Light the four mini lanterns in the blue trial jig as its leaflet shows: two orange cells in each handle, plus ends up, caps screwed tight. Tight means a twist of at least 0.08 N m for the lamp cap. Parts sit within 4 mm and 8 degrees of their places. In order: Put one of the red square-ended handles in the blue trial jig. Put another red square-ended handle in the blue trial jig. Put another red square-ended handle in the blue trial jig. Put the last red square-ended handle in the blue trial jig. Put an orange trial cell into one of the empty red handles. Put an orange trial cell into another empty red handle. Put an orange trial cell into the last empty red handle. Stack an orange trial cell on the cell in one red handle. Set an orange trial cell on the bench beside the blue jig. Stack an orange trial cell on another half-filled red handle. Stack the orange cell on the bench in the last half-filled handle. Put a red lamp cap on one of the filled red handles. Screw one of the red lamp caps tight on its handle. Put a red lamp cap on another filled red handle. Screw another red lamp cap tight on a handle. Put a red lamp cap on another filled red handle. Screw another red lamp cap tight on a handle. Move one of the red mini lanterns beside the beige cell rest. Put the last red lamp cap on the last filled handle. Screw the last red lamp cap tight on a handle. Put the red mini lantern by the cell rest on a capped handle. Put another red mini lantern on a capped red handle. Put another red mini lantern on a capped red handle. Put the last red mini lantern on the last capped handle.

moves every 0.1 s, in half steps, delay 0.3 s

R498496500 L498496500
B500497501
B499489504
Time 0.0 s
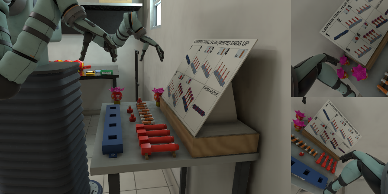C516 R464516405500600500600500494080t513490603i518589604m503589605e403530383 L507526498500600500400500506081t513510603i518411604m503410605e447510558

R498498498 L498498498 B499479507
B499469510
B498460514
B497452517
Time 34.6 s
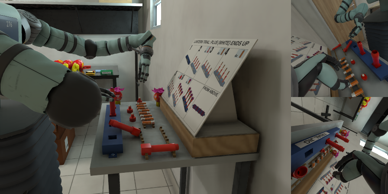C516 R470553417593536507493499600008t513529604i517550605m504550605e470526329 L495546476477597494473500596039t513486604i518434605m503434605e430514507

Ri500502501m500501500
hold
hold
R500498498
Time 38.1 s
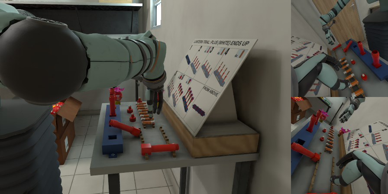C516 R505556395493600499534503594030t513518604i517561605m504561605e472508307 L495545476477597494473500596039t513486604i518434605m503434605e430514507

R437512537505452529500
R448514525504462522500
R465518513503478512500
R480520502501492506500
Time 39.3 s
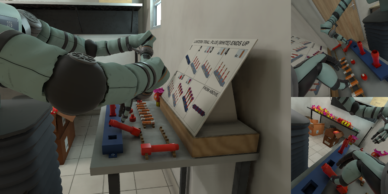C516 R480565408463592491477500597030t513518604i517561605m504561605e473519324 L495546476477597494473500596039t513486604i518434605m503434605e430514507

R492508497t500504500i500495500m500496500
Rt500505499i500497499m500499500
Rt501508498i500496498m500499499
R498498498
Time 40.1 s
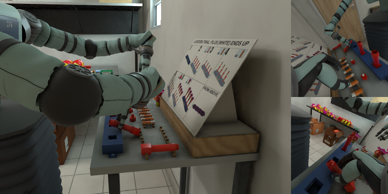C516 R478572407463593492478500598018t513525603i518555605m504556604e471522323 L495546476477597494473500596039t513486604i518434605m503434605e430514507

R498484498
R498472498500502500500
R500462502502516500500
R502454504504534500500
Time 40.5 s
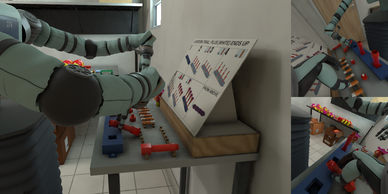C516 R478571407463593492478500598018t512525604i518554605m504556605e471522323 L495546476477597494473500596039t513486604i518434605m503434605e430514507

R505452508506554505500
R507456511505568508500
R505464510509570515500t501506499m500498499
R503470508512568521500
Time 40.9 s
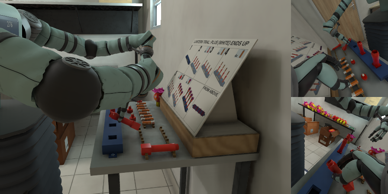C516 R478564408463593498491499600018t512525604i518554605m504556605e472519319 L495546476477597493473500596039t513486604i518434605m503434605e430514507

R499476506514564525500
R496480504518560528500
R494482501522556526500
R492486501526552524500
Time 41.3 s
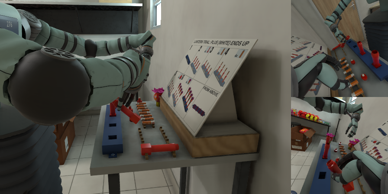C516 R480556412458588524543496590017t512525604i518554605m504555605e470516309 L495546476477597494473500596039t513486604i518434605m503434605e430514507

R486488501530550525500
R482490500532550525500
R480494502534552521500
R476496504539552517500
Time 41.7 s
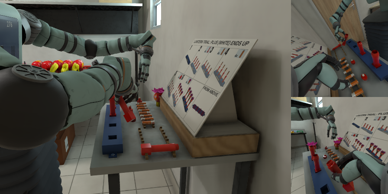C516 R479552414459573555577497563017t512525604i518554605m504555605e464522302 L495546476477597493473500596039t513486604i518434605m503434605e430514507

R472498503541552516500
R469502505539552512500
R472510503536548507500
R478516502530542505500
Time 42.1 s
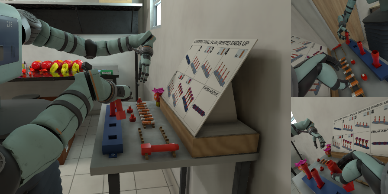C516 R476550415475548584596500529017t512525604i518554605m504555605e445546302 L495546476476597494473500596039t513486604i518434605m503434605e430514507

R486522503518528502500
R492522503508514501500t502507498
R496514500
R498504498502502500500
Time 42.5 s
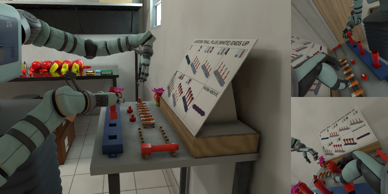C516 R471551416505523597600503494017t512525604i518554605m503555604e409566316 L494545476477597494473500596039t513486604i518434605m503434605e430514507

hold
hold
hold
hold
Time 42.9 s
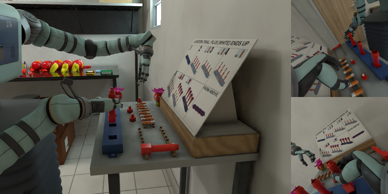C516 R471554416511519598599504488017t513525604i518554605m503555604e401568320 L495546476476597494473500596039t513486604i518434605m503434605e430514506

R496500498502504498500
R496504496507508495500
R496504498508510495500
R494504497506510497500
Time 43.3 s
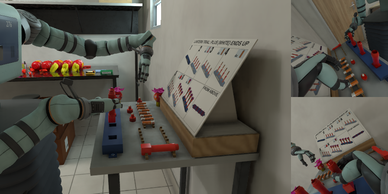C516 R470554416512519598599504488017t513525604i518554605m504555604e400568320 L495546476477597494473500596039t513486604i518434605m503434605e430514506

R496502498504506498500
R498498498
hold
hold
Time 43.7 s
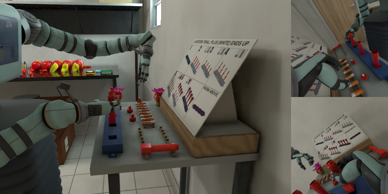C516 R470555416519514597598502481017t513525604i518554605m503555604e392568324 L495546476477597494473500596039t513486604i518434605m503434605e430514506

R498498498502502498500
R498500498t500506499m500498500
R498504498
R498506496502500500500
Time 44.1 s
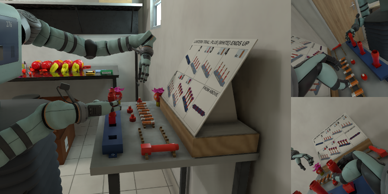C516 R470555416519513597598502480017t513525604i518554605m504555604e391568325 L495546476477597494473500596039t513486604i518434605m503434605e430514506

R498508496
R498510498
R498508498
R498504498
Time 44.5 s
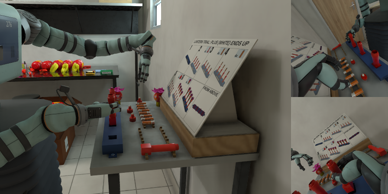C516 R470557416520512597598502480017t513525604i518554605m503555605e390568325 L495546476477597494473500596039t513486604i518434605m503434605e430514506

R498502498
hold
hold
hold
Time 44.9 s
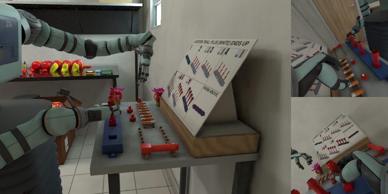C516 R470559416520511597598502480017t513525604i518554605m503555605e389568325 L495546476477597494473500596039t513486604i518434605m503434605e430514506

R500502500498500502500
R500506500t500507498i499495499m500497499
R498510498498500502500
R498510498
R500508498
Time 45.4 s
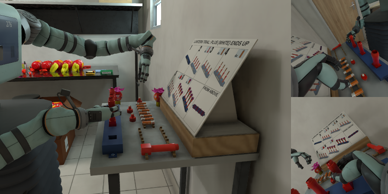C516 R470560416520513597598502480017t513525604i518554605m503555605e389568325 L495546476477597494473500596039t513486604i518434605m503434605e430514506

R500504498t501505498i500496499m500498499
Rt500502500i500499500m500499500
Rt500499500i500501500m500501500
Rt500499500i500502500m500502500
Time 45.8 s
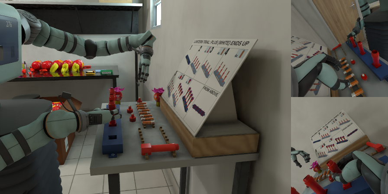C516 R470563416520514597598503480017t513525604i517554605m503555605e389568326 L495546476477597494473500596039t513486604i518434605m503434605e430514506

Rt500498500i500502500m500502500
Rt500498500i500503500m500503500
Rt500496500i500504500m500504500
Rt500496500
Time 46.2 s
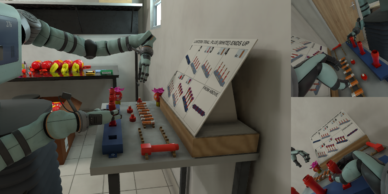C516 R470563416520514597598503480020t512523604i517556605m503556605e389568326 L495546476477597494473500596039t513486604i518434605m503434605e430514506

hold
hold
R496498496
R495494486
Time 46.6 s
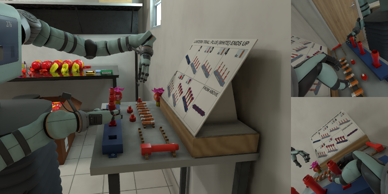C516 R470563416520514597598503480028t512519604i517560605m503560605e389568326 L495546476477597494473500596039t513486604i518434605m503434605e430514506

R494488473498498498500
R499488466493492491500
R509492463485482483500
R525498462475468468500
R540502461466456457500
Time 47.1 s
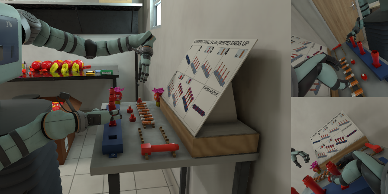C516 R470562413519514597598502480029t512519604i517560605m503561605e389567322 L495546476477597493473500596039t513486604i518434605m503434605e430514506

R550506462464448453500
R556506463462444452500
R560504463462444454500
R563502463464444459500
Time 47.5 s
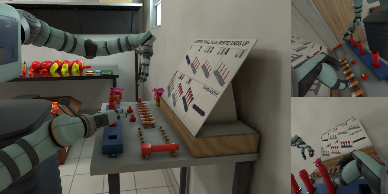C516 R474562405502530595597478505029t512519604i517560605m503561605e412560300 L495546476477597494473500596039t513486604i518434605m503434605e430514506

R567500464461444462500e629352512
R569500464459444464500e607368536
R567500466457442466500e591384556
R567496468455442468500e578400571
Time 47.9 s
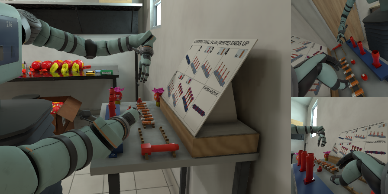C516 R487565398480557580573454551029t512519604i517560605m503561605e449531288 L495546476477597494473500596039t513486604i518434605m503434605e430514507

R563492471451444468500e565412582
R557490473449446467500e553422587
R546496476451452470500
R536506481454460472500
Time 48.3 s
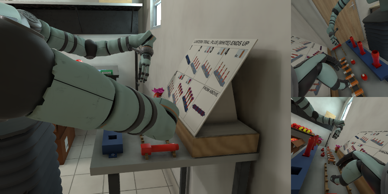C516 R502566389472584547531461587029t512519604i517560605m503561605e468506298 L495546476477597494473500596039t513486604i518434605m503434605e430514507

R521516488468474481500
R507524495483488490500
R500516498
R498504498498498498500
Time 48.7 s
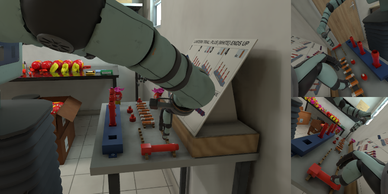C516 R515567382485599504489495599029t512519604i517560605m503561605e477492317 L495546476477597494473500596039t513486604i518434605m503434605e430514507

hold
R496498500
R496500500
R494510501
